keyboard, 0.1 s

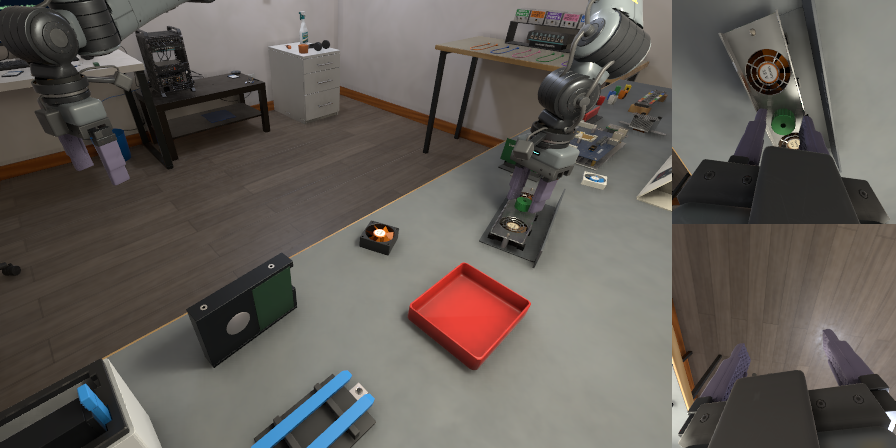R -415 294 544, 0 100 0, -88 0 48, 94. L 385 378 581, 0 100 0, 43 0 -90, 43. Base. Camera 439, 0 61 80, 100 -1 0

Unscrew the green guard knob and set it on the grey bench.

L> e1 x27
